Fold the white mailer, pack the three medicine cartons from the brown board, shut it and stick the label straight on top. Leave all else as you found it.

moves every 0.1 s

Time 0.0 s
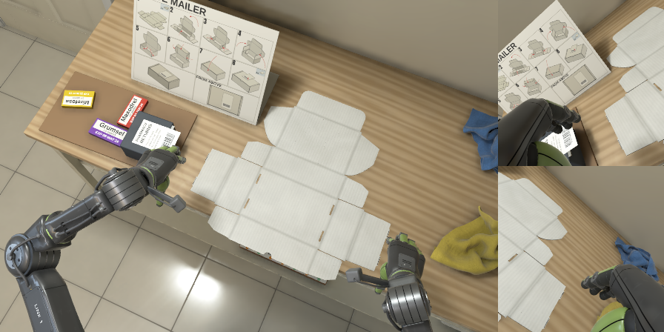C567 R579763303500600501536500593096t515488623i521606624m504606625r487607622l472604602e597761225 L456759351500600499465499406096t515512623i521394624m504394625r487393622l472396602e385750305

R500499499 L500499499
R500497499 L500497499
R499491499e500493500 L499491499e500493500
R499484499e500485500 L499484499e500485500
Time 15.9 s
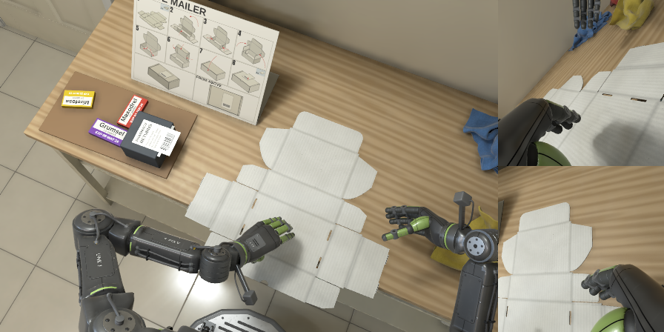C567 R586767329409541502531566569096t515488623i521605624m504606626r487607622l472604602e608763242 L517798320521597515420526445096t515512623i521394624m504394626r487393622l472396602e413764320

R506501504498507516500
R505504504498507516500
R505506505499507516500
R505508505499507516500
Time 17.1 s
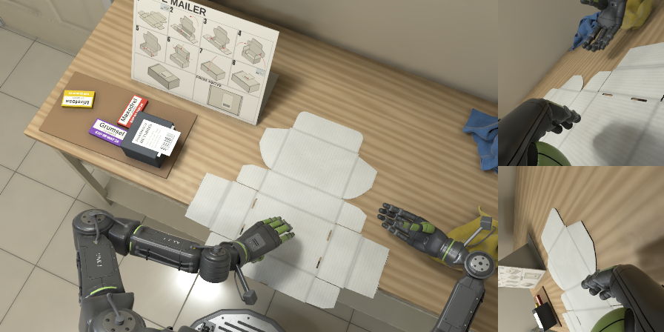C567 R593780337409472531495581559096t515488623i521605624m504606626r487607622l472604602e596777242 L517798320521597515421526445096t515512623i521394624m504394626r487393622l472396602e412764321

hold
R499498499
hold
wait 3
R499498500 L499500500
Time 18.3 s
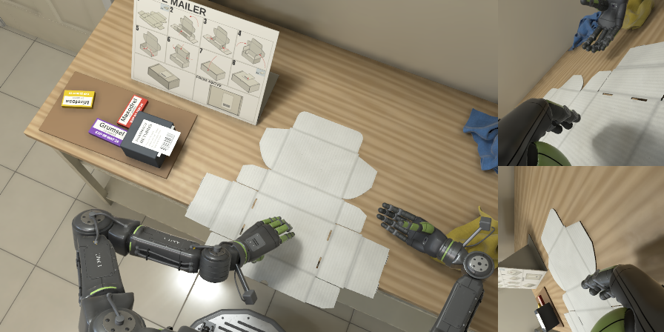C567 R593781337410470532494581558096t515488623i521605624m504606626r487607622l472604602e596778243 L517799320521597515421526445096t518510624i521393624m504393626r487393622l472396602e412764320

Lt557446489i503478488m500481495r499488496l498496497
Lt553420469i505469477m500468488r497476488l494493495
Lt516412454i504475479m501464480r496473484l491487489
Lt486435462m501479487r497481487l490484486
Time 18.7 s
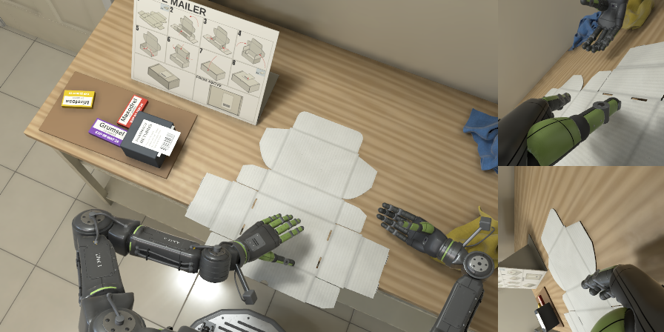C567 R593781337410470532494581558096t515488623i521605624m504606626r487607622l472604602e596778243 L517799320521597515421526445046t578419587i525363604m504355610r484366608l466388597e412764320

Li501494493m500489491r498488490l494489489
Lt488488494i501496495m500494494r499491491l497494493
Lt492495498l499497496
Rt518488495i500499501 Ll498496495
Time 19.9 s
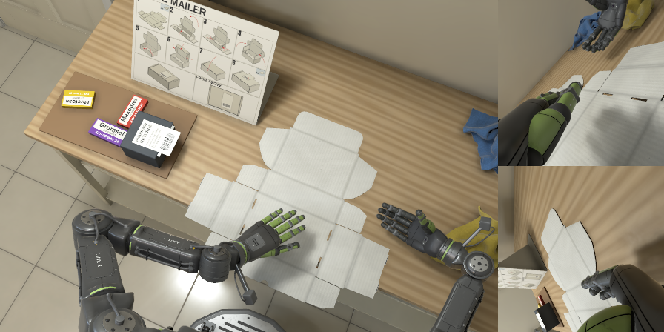C567 R593781337410470532494581558096t560469606i521606624m504606626r487607622l472604602e596778243 L517799320521597515421526445028t555396575i526361602m504347602r483355597l461379588e412764320

Rt513501494
Rt515501491
Rt516501489
Rt515502488
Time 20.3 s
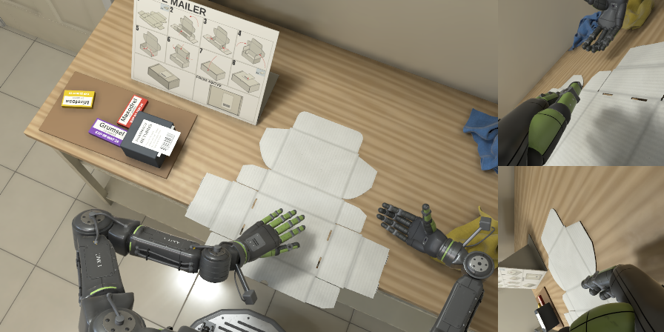C567 R593781337410470532494581558096t576472598i521606624m504606626r487607622l472604602e596778243 L517799320521597515421526445028t555396575i526361602m504347602r483355597l461379588e412764320

Rt514503489 L500507500502500497500
Rt512503490 L501522501504500493500
Rt508502493 L502533502506500491500
Rt510504490 L502536502507500490500
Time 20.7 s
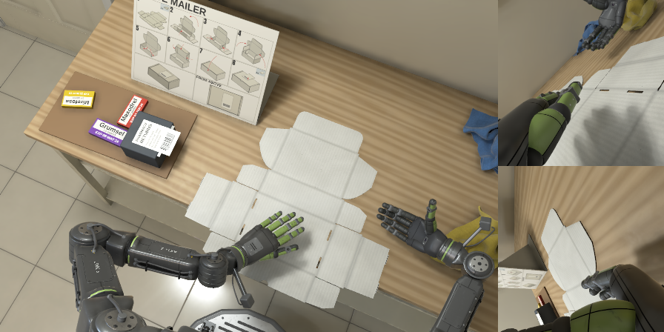C567 R593781337410470532494581558096t593477585i521606624m504606626r487607622l472604602e596778243 L518809321531593521424537447028t555396575i526361602m504347602r483355597l461379588e409769314

Rt511504487 L502536501507500490500e492521474
Rt511505487 L503536502507500490500e495521473
Rt509505489 L503530502506500491500e498519475
Rt508505488 L501520501505500494500e500514482
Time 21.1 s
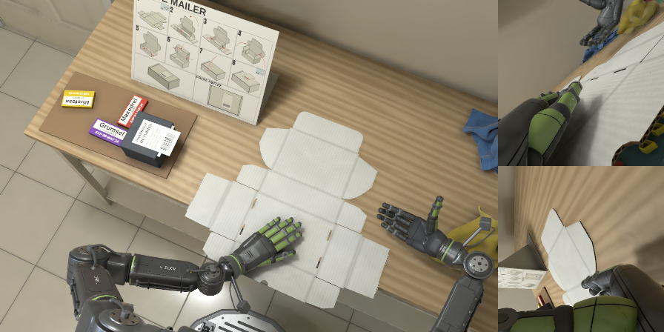C567 R593781337410470532494581558096t607484569i521606624m504606626r487607622l472604602e596777243 L520823323543585529430552451028t555396575i526361602m504347602r483355597l461379588e407778303

Rt508506486 L501513501503500496500
Rt508506485 L501511501502500496500
Rt506505488 L501509502506500496500
Rt505505488 L502505505511500494500
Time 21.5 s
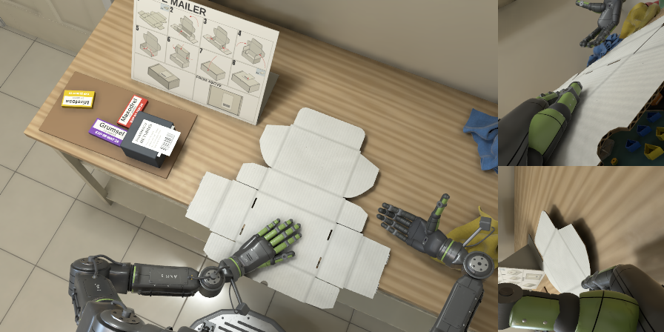C567 R593781337410470532494581558096t616492554i521606624m504606626r487607622l472604602e596778243 L521827323547581534432558455028t555396575i526360601m504347602r483355597l461379588e407782297

Rt505506484 L502503507515499493500i501497496e504513480
Rt504506483 L502503508517499493500l499498497e507511485
Rt503506485 L503503509517500493500i500497496l499498496
R499499500 L503502509516500493500i500496495l499498496
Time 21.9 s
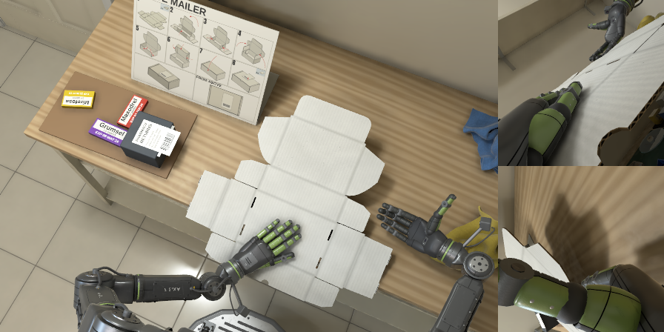C567 R593781337410470532494581558091t622500534i521606624m504606626r487607622l471603602e596777243 L522828327556563554441576473029t555396575i526359600m504347602r483355597l461378587e409787290

L502501507512500494500t500499499l499498496
L501501505506500497500i500497495l499498496
L500500503l499499496
Li500499499
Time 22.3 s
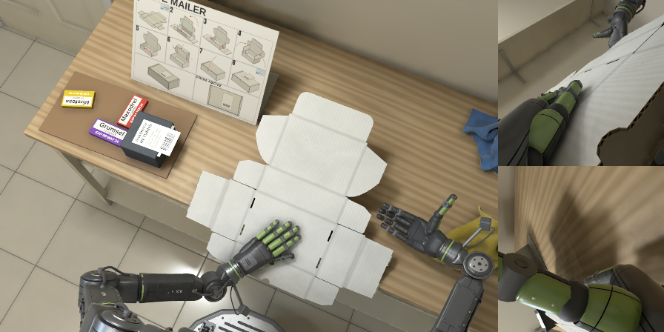C567 R593781337410470532494581558090t622501532i521606624m504606626r487607622l471603603e596777243 L523828328558556559443580480029t556396573i526357598m504347602r483355597l460376585e412788291

Lt500500501i501499498l500501499
R497499501 Li501499498l500501501
R484502513500498500500 Lt501501501i501499498l500499500
R469506526500495500500 Li500498497l500500501
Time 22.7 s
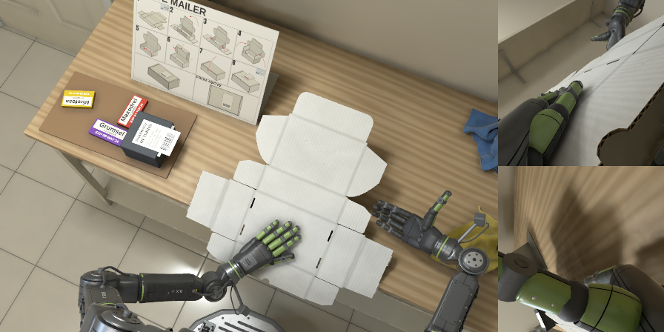C567 R591782339410470531493581558090t622501532i521606624m504606626r487607622l471603603e594778245 L523828328558556558444580479029t557396574i527358599m504346602r483355597l460377584e412788291

R464505532500494500500 Lt500500501l500500501
R465502532500494500500 Li500498496
R469500530500494500500 Li500498496
R473499527500495499500 Lt497499500i500498495l500501501
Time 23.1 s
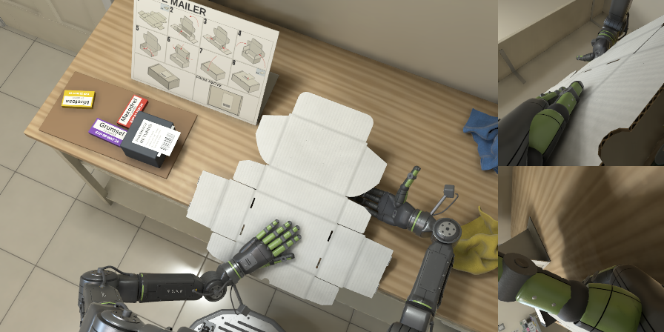C567 R574783355407469521486581557090t622501532i521606624m504606626r487607622l471603603e588774260 L523828328559556558444580479030t557397575i527357598m504346602r483355597l460377584e412788291

R483499516500497499500 L499500500494499503500t499500500i500497494
R494498505 L498500497488499506500t499500500i500497495r499501501l500501502
L497499495484500507500i500500501l500501502
L497499494483500507500t499500500i500502504
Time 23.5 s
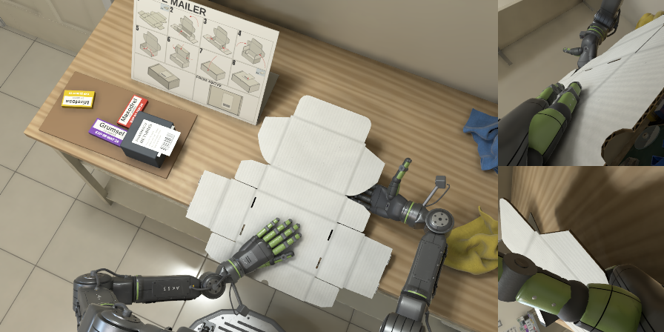C567 R571783357407470519486581557090t622501531i521606624m504606626r487607622l471603603e586772265 L522828326553571547438570465031t555396575i527354594m505346602r483355597l460376584e409787289

L497498493483500507500t499499500l500501501
L497497492484500508500t501500500l500501501
Ri501497501 L496497493486500510500r499502502l500501501
Ri501494502 L495498495489500512500r499503503
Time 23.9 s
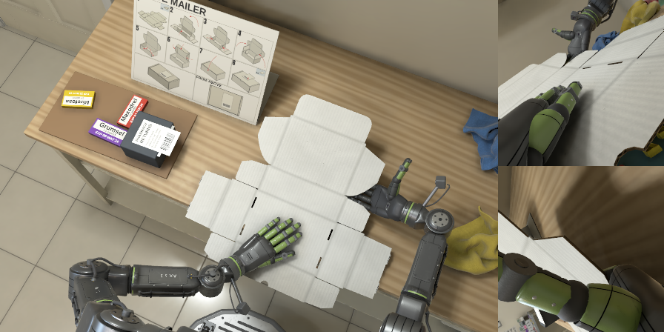C567 R571784357407470520486581557091t622501531i521607624m504606625r487607622l471603603e586772265 L521827323546583533432556453030t555396575i527356597m504345600r482353595l460375583e407783295

Ri501493503 L494499496490500513500m500502503r500504504l500502503
R500498498501499500500i501493503l500502499 L494501496489500514500m500503504r500503504l500503503
R498497493506496497500i501492503l497501500 L495503496490500513500m500503504l500502502
R495495487511492494500i500494502l495501500 L496505496492500511500i500501501m500503504r500505507
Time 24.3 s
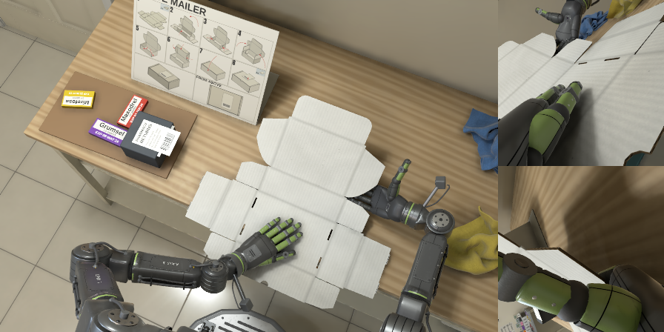C567 R571783355405472514486578561089t622501531i522603625m504606626r487607622l469604602e586772264 L518825322531592522424538447032t555396575i527355595m504343598r482352594l460377585e408778304

R493494482514490494500i500496501l498500500 L496506497494500508500m500504504l501502502
R493495481515489494500i499501500l502500500 Lm500505505
R493496481514489493500i498506498l504501500 L498505498497501504500i500503504m501505505r500506507
R492497482514489493500i498512495 Li500504504m501506507l501501502
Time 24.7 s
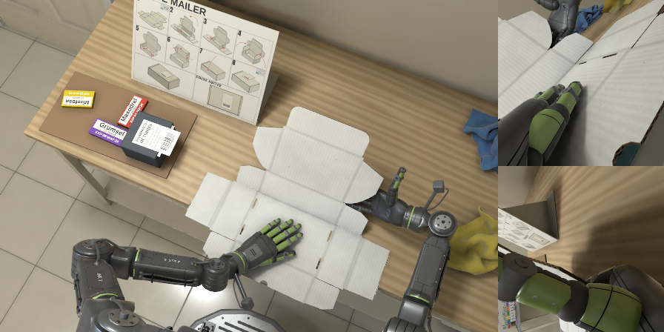C567 R568782348402480496484566573089t622501531i521603625m504607625r488607621l470603603e587773262 L518826321528594520423535447032t555396575i527355594m504344598r482354596l460378586e409777306

R493499482514488493500i497512495l502501500 Li500504504m501505506r501506506
R494501482513488493500i499508496m499497500r499498501 Li500504504m501505506l500501500
R494501483513488493500i501500500m498495500r499497501 Lm500506507l500501500
R494501483513488493500i502495503m497492501r499495501l501501500 Li500504504m500506507
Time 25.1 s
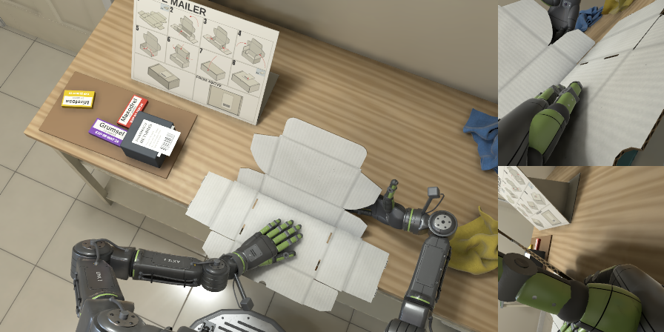C567 R566782339403496475476550584093t622501531i520609623m504608624r487607622l471604602e588773261 L518825321529594520423535448030t555396575i527356596m505346600r482355597l461379587e409777306

R494501484513488493500i502496502m497491502 Li500504505m500506507l499499499
R494502483512488493500i501498501m498490502r500496501 Lm500506507
R493502482512489492500m499491502r500498501 Li499504505m499507507l500498499
R493503481512489491500m500494502r500502500 Li499503504l500499499
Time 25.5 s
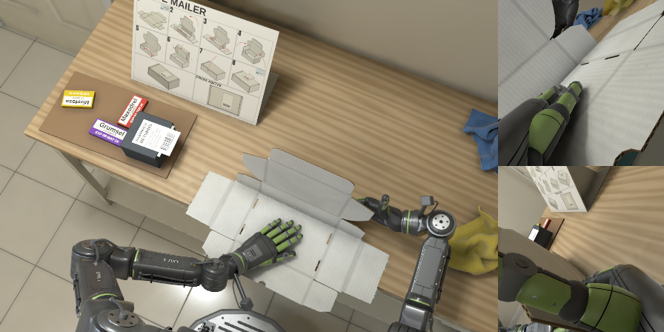C567 R563784332409515460467535588089t622501531i521607624m503602626r487603623l471603603e588774260 L518825321529593520423536448030t555396575i527357597m505346601r483355598l460377585e409777306

R493503480512489491500i500499500m501498501l501502499
R492504480512490490500m502503500r500503499l501502499 Lr499504504
R492504480513492490500m502505499e506506483 Li499503503m499507508
R492505481513492489500m500507498
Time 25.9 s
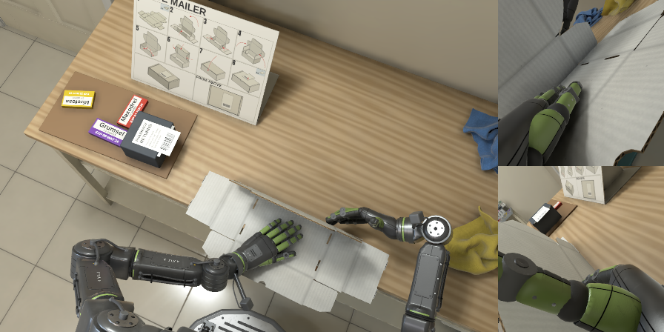C567 R561786324418534454461524589090t622501531i521605624m505606626r487607622l471604602e590776254 L518825321529593520422536448030t555396575i527356597m505346601r482356598l460378585e409777306

R491507482513493489500i500499501m499506498 Lr500504505
R491510483513494489500m497502498r501499500
R492513484513494489500i500499500m496497499r501497501 Lr500504504
R493515486512494489500i500501500m498494501r501496502 Lr500504504
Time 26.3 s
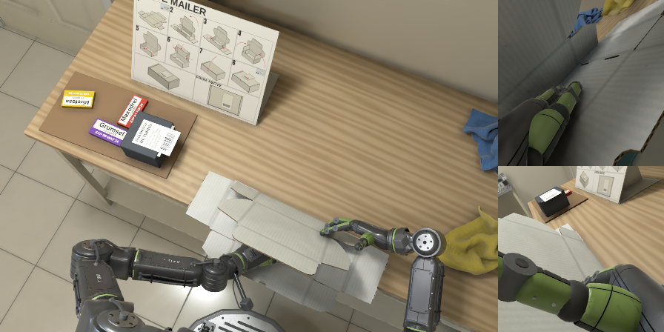C567 R558792316432560458455512589091t622501531i521604625m502610623r489608621l471604602e591780245 L518825321529593520422536448030t555396575i527357597m504346601r482356598l460378585e409777306

R496511491507496493500m500494502r499495502
R498505496i500501500m502493504r498495502 Lm499508508r500503504
Rm503491504r496494502
Rm504490504r495494501
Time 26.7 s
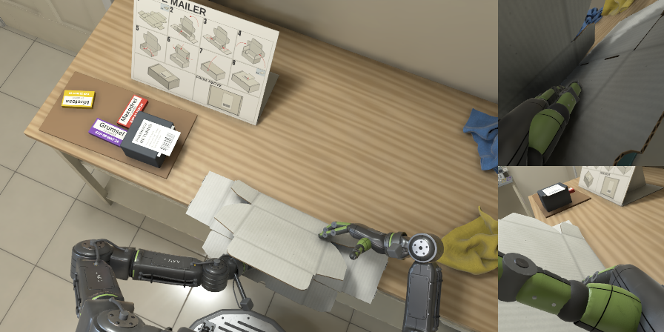C567 R558794316436566461454508589091t622501531i521606624m504608626r488606622l471604602e592781242 L518825321529593520422536448030t555396575i527357597m504346601r482355598l460378585e409777306

R498502497m504488503r495496501 Lr500503503
R500497499493501504500m503488502r496497500
R502491502488504509500m500489500r498499500
R504489506486506511500m497495499r502500499
